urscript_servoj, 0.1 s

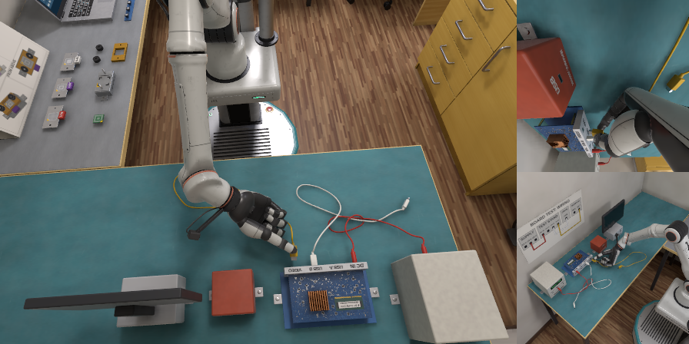R joints 6 35 104 56 57 62, 731 149 61, 61 79 -10, -27 9 -96, 0, tips 22 53 177, 23 80 179, 9 64 88, -14 61 79, -31 59 72. Torso joints 465. Base. Camera 885 90 841, -44 -1 -90, 7 100 -4
servoj([0.0969, 0.6026, 1.8080, 0.9713, 0.9939, 1.0851])
rq_move(255)
set_thumb([0.022, 0.053, 0.177])
set_index([0.023, 0.080, 0.179])
set_middle([0.009, 0.064, 0.088])
set_ring([-0.014, 0.061, 0.079])
set_little([-0.031, 0.059, 0.072])
set_torso([0.465])
set_base([0.000, 0.000, 0.0000])

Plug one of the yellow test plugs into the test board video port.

servoj([0.0949, 0.6152, 1.8007, 1.0030, 0.9791, 1.0796])
set_thumb([0.022, 0.063, 0.173])
set_index([0.025, 0.070, 0.175])
set_ring([-0.015, 0.061, 0.079])
set_base([0.000, 0.000, -0.0001])
